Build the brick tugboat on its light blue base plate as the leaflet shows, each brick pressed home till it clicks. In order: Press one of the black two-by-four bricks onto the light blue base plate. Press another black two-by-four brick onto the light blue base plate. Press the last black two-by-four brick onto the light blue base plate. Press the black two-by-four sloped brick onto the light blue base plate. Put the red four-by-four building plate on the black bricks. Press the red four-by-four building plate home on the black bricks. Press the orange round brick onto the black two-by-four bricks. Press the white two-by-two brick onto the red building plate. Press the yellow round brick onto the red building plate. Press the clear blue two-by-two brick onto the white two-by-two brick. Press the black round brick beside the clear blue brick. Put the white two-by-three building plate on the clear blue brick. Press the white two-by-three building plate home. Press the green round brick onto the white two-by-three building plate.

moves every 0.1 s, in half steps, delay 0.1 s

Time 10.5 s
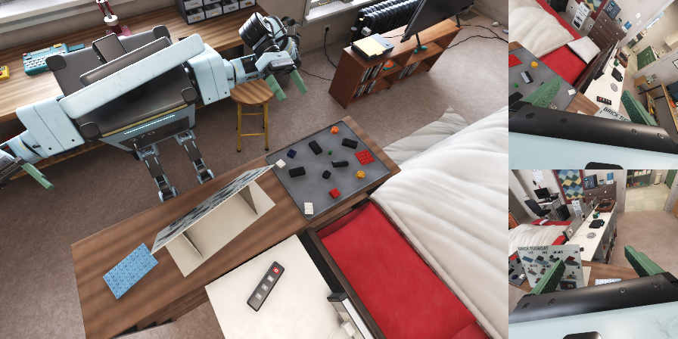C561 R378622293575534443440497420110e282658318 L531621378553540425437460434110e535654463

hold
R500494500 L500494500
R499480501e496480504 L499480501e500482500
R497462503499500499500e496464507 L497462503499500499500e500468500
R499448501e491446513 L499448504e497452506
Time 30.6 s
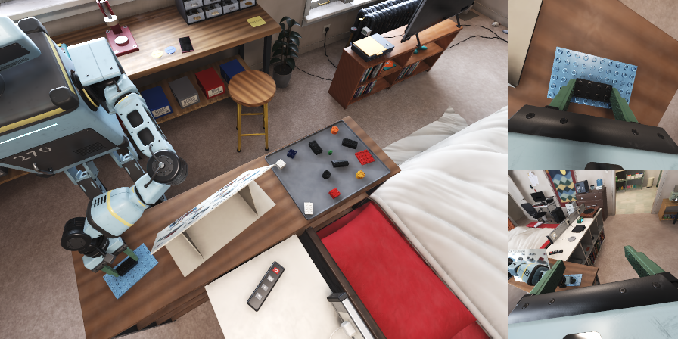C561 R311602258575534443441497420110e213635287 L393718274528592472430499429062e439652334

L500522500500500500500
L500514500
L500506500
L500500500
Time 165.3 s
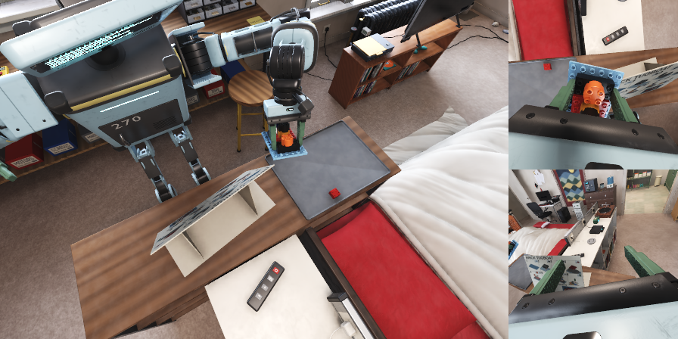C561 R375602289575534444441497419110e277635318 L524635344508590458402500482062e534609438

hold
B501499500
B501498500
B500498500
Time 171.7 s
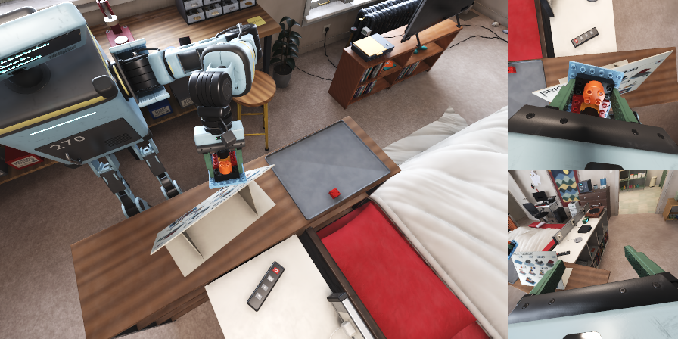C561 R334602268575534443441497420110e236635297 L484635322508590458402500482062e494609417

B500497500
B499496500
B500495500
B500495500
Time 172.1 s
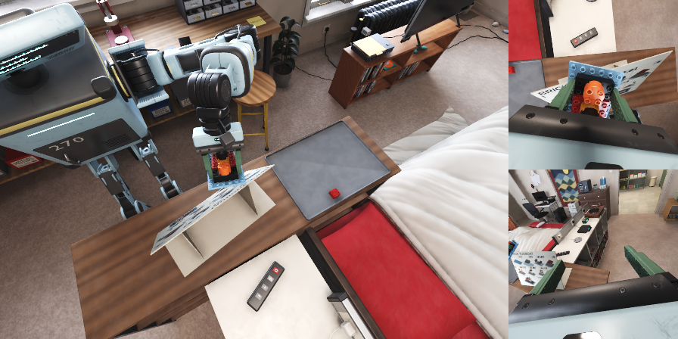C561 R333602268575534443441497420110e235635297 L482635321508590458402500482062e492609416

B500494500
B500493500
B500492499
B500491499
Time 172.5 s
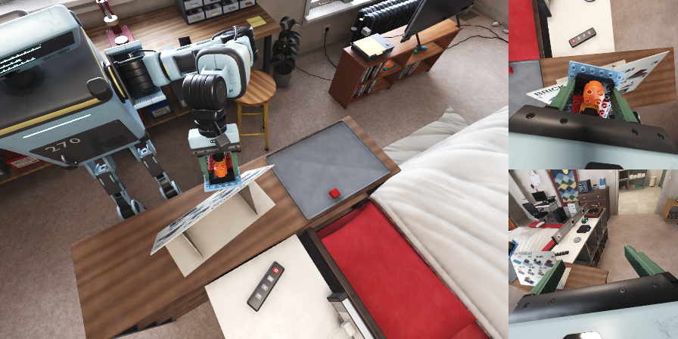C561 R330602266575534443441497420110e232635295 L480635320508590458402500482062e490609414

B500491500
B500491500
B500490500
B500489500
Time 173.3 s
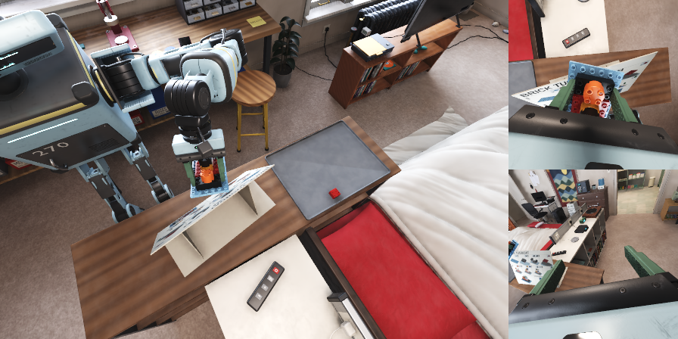C561 R322602262575534443441497420110e225635292 L472635316508590458402500482062e483609411

B500490500
B500490500
B500491500
B500491500
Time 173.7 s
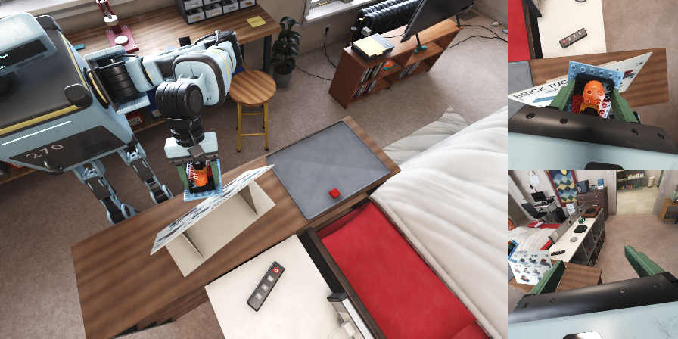C561 R318602260575534443441497420110e221635289 L468635313508590458402500482062e478609408

B500492500
B500493500
B500493500
B500494500
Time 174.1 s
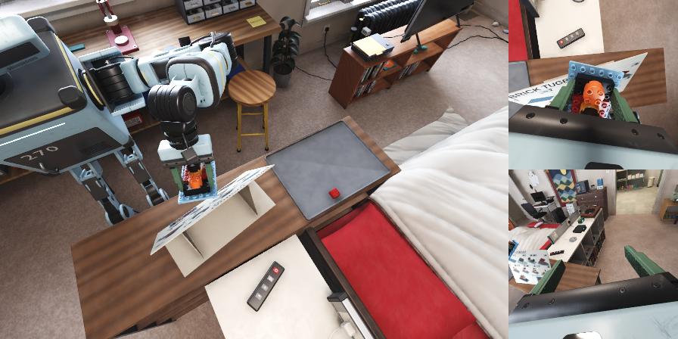C561 R315602258575534443441497420110e218635288 L465635312508590458402500482062e475609407

B500495500
B500496499
B500497499
hold
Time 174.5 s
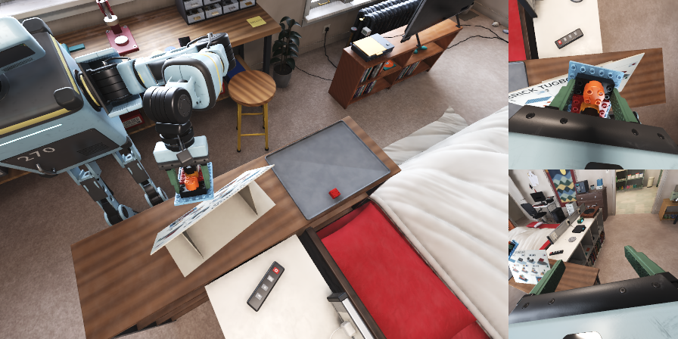C561 R314602257575534443440497420110e216635287 L463635311508590458402500482062e474609405

B500499501
B500496501
B500492500
B500490499
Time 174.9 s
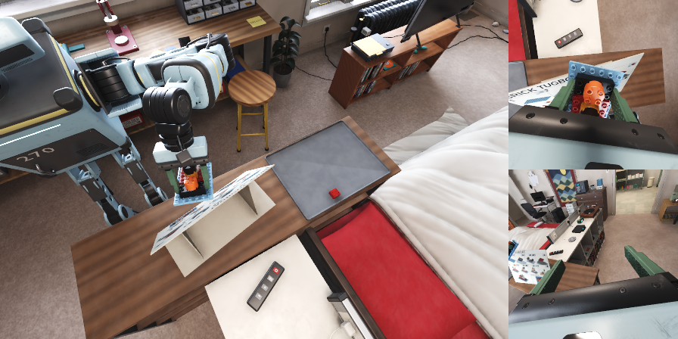C561 R313602257575535443441497420110e214635286 L462635310507590458402500482062e472609405

B500493500
hold
hold
hold
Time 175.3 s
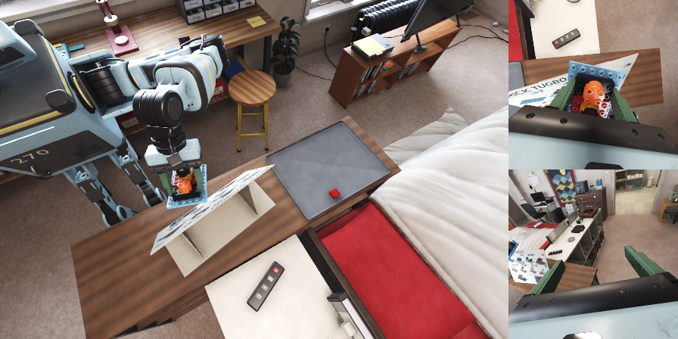C561 R311602256575534443441497420110e213636285 L460635309508590458402500482062e470609404

hold
hold
hold
hold
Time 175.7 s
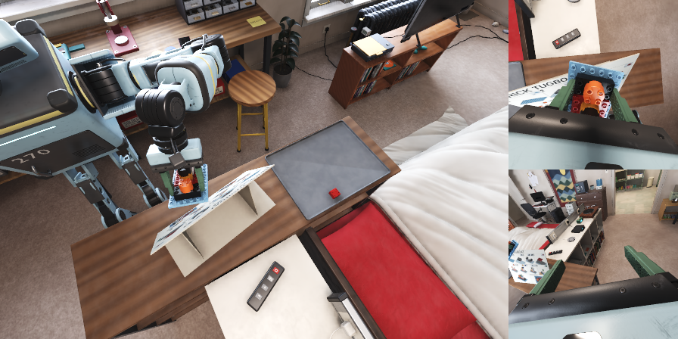C561 R311602256575534443441497420110e213635285 L460635309508590458402500482062e471609404

L480500490501502501500
L456500476503506500500
L435498462506512500500
L417498451507514501500
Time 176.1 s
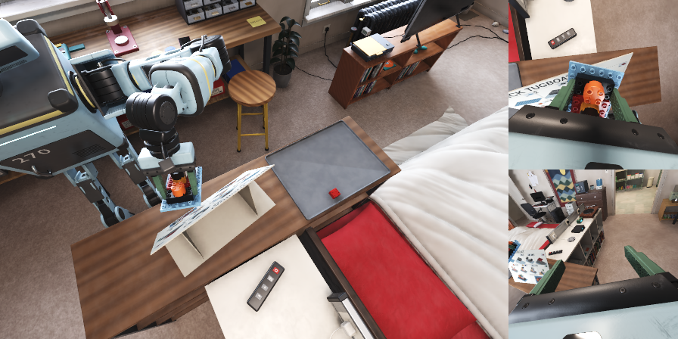C561 R311602256575534443441497420110e213635285 L452635305506591460401500487062e470606397

L403500443510518501500e484460414
L394500438510522501500e473456402
L388498436511526500500e464460394
L385500436513526501500e455468389
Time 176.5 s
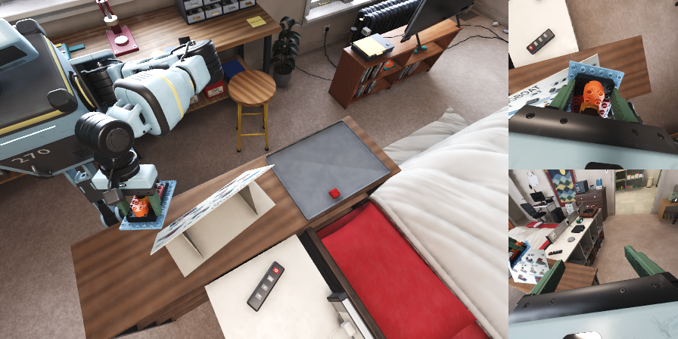C561 R311602256575535443440497420110e213635285 L429635291499594467400500503062e465598376

L385500436513528501500e446474388
L388504436513530498500e437480391
L391514435513530498500e429490391
L392524437511528497500e422498396
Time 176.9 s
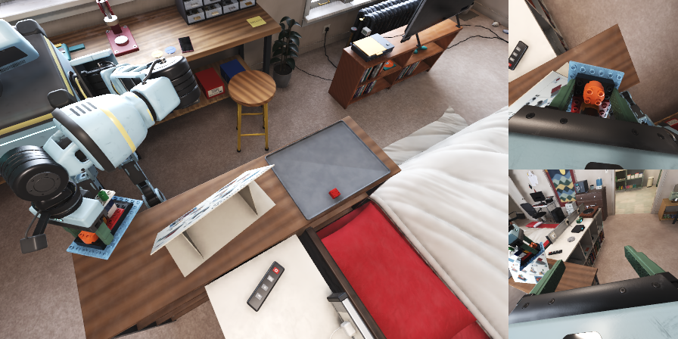C561 R311602256575534443440497420110e213635285 L405636277494597477403500525062e451593352

L400546441513530495500e421512403
L411566446513530495500
L437592459513528495500
L463612472511528494500
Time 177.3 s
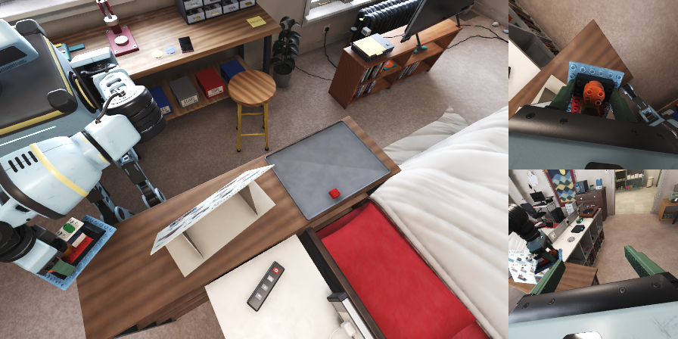C561 R311602256575535443440497420110e213635285 L385651265494599489411499545062e435599332

L488624486510528495500
L504628496510526495500
L510630501508524494500
L511626502507522493500e489560482
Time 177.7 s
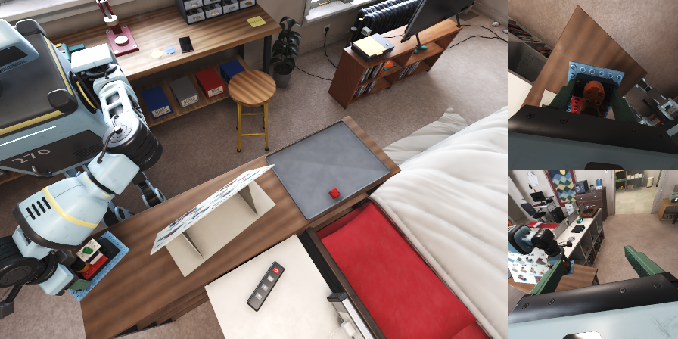C561 R311602256575535443440497420110e213635285 L385679263496600497422499562062e432614326

L509624502507518493500e485560484
L507620501504514496500e484562485
L507610504503508497500
L506588503
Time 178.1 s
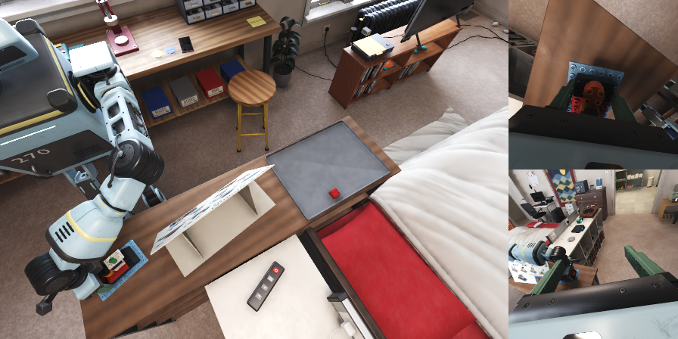C561 R311602256575534443441497420110e213636285 L386702263500600501429499570062e430625323

L503570503
L501548501
L501530499
L501520501
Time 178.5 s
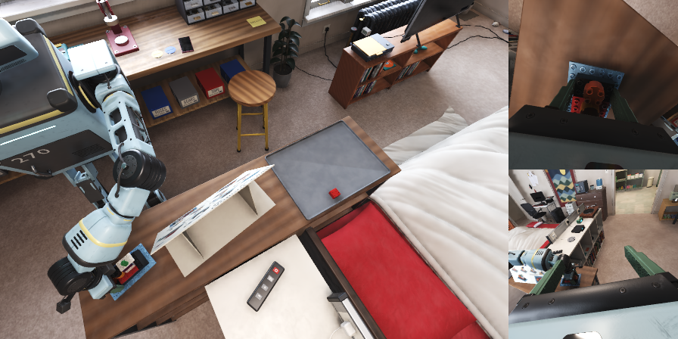C561 R311602256575534443441497420110e213636285 L387717263500600501429500570062e428635322

L500512500
L500508500
hold
L499504501
hold
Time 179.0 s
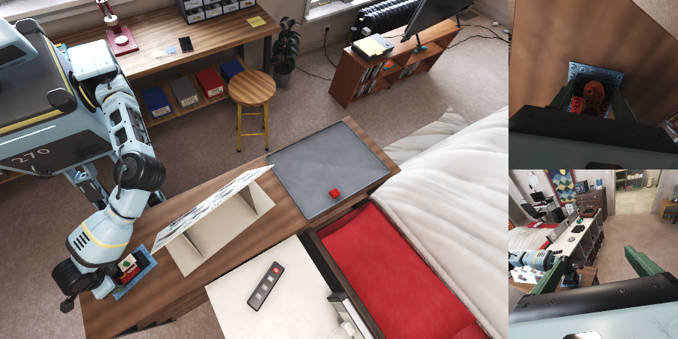C561 R311602256575534443441497420110e213636285 L387719263500600501429500570062e427636322

hold
L500504500500500500526
L501498501
L501476501
L500448500
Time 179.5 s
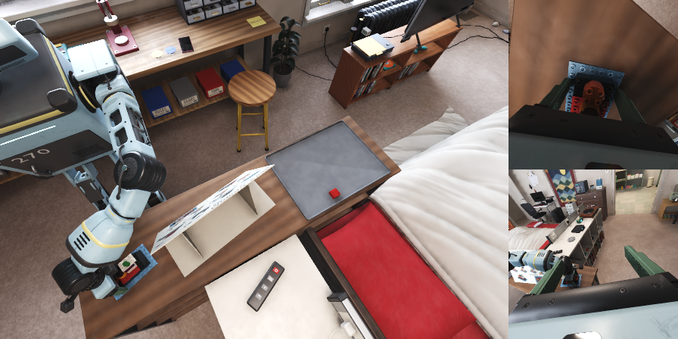C561 R311602256575535443441497420110e213636285 L387718264500600501429499570087e427636322

L500424500
L500412500499498501500
L497414500495488506500
L492430500489480512500
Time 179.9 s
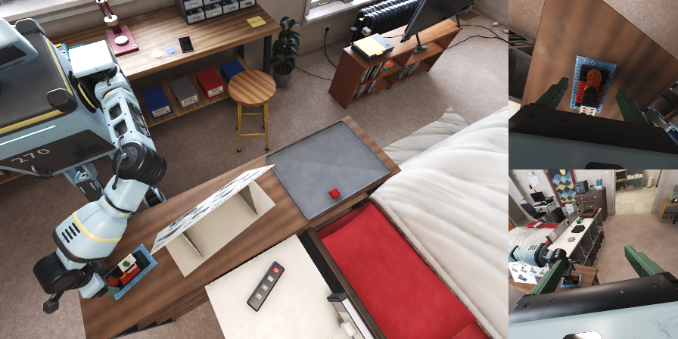C561 R311602256575534443441497420110e213636285 L387701263499600499427500569088e431627323

L489444500484474515500
L483454501481472515500e531468523
L479460502479472514500
L473462503479472511500
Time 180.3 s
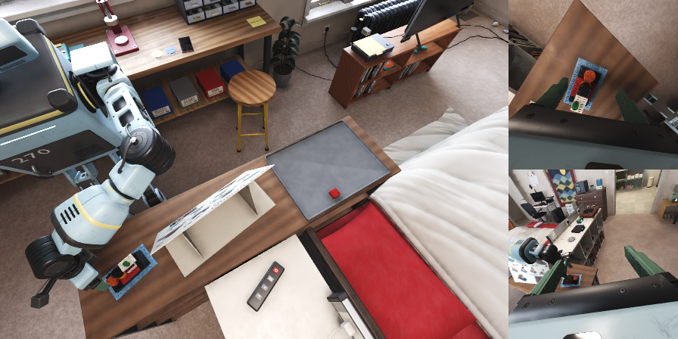C561 R311602256575534443441497420110e213636285 L383688264490598483414500551088e439618329

L470466503479472511500
L468468503478472509500
L468470503482476508500
L470476503486482506500
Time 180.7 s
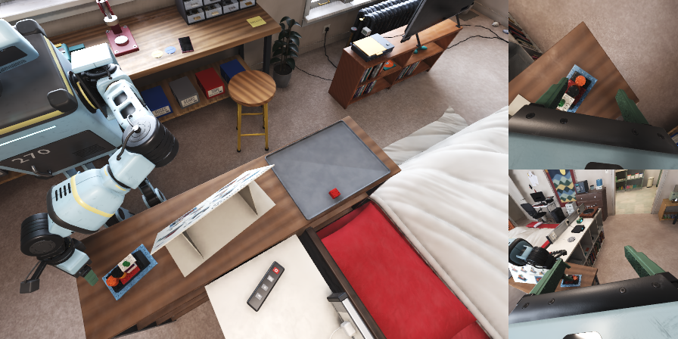C561 R311602256575534443441497420110e213636285 L377681265488593466406500533088e440613331

L482486499492490503500
L494496500
L500500500
hold
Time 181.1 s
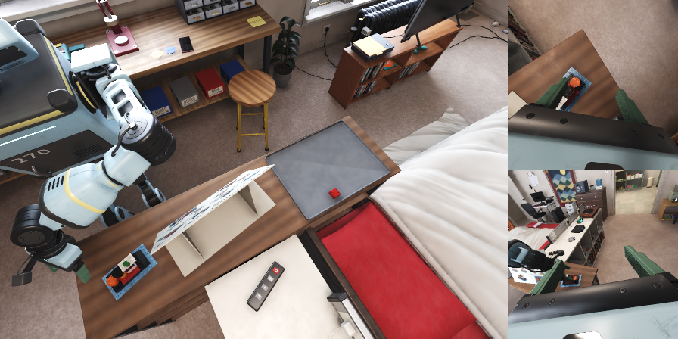C561 R311602256575534443441497420110e213636285 L374679265489592462404500529088e440612331

hold
hold
hold
hold
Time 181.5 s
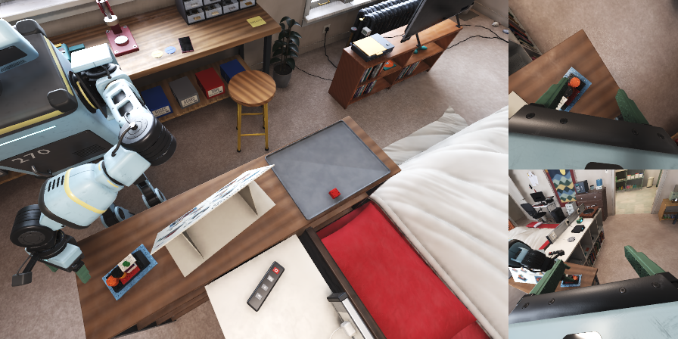C561 R311602256575534443441497420110e213635285 L374679265489592462404500529088e440612331

hold
hold
hold
hold
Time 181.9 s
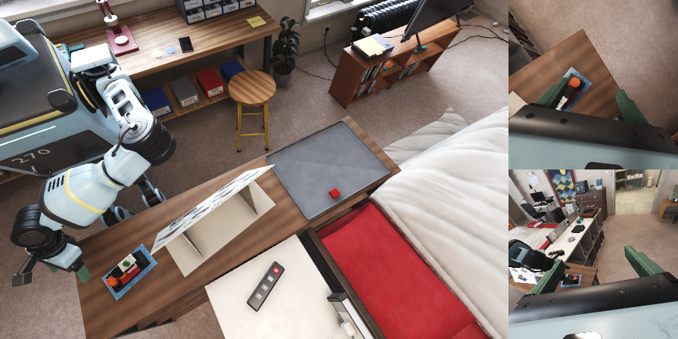C561 R311602256575534443441497420110e213635285 L374679265489592462404500529088e440612331

done
